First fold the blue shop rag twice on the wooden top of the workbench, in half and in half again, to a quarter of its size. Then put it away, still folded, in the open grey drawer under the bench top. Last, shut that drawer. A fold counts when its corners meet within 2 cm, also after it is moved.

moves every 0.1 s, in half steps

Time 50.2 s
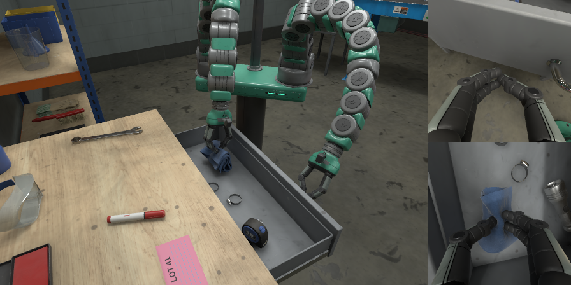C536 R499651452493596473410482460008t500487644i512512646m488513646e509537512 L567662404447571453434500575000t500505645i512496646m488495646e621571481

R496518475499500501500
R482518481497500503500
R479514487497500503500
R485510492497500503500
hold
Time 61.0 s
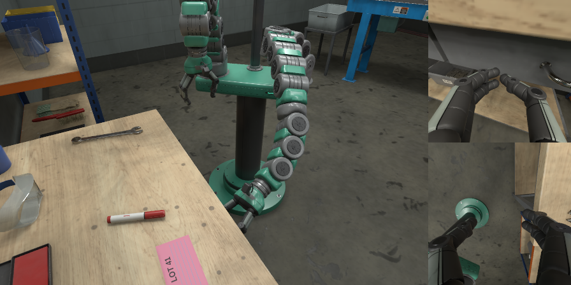C536 R484607469500600500409500458079t500452645i512547646m488547647e491510526 L503660371430534437433500575002t500510645i512491646m488491646e562596463

L549490523505502494500t500503500i500497500m500497500
L551490524507500495500t500508500i500492500m500492500
L551494524507500493500t500502500i500497500m500497500
L547490523505502494500t500506500i500493500m500493500
L542492522505502494500t500503500i500497500m500497500
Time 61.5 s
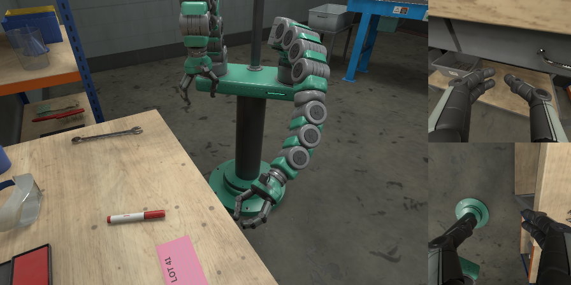C536 R484607469500600500409500458079t500452645i512547646m488547647e491510526 L516658378432541439433500575015t500517645i512484646m488484647e576586465

L532492515t500507500i500493500m500493500
L517494508503500497500
L510500504
hold
hold
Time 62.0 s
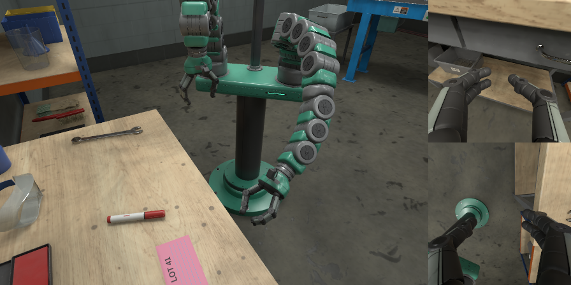C536 R484607469500600500409500458079t500452645i512547646m488547647e491510526 L521656380433544440433500575028t500523645i512478646m488478647e582582466

hold
hold
hold
hold
hold
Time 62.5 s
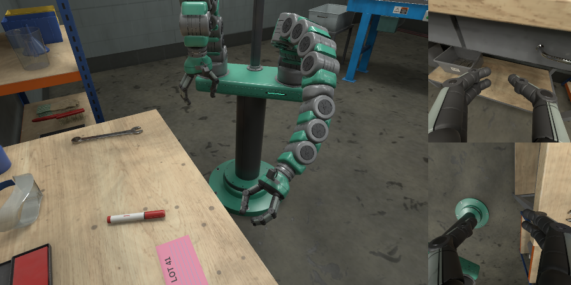C536 R484607469500600500409500458079t500452645i512547646m488547647e491510526 L521657380433544440433500575029t500524645i512477646m488478647e582582466

hold
hold
hold
hold
hold
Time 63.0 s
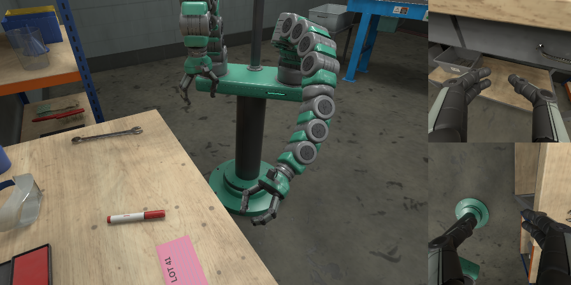C536 R484607469500600500409500458079t500452645i512547646m488547647e491510526 L521657380433544440433500575029t500524645i512477646m488478647e582582466

done
